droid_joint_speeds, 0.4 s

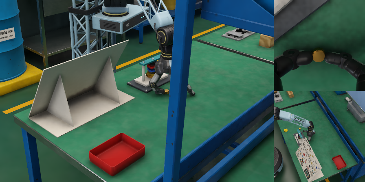R joints 58 50 25 88 -24 47 -62, 629 -494 856, 3 2 -100, 79 61 3, 19, tips 0 -23 157, 30 112 167, 0 19 160, -30 113 167. Torso joints 485. Base. Camera 1174 -1846 1640, -41 78 -47, 88 47 2

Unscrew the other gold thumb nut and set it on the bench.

[0.00, 0.01, 0.00, -0.01, 0.01, 0.01, 0.00, 0.86, 0.000, -0.018, 0.008, 0.000, -0.011, 0.007, 0.000, 0.026, 0.009, 0.000, -0.010, 0.005, 0.000, 0.000, 0.000, 0.000]
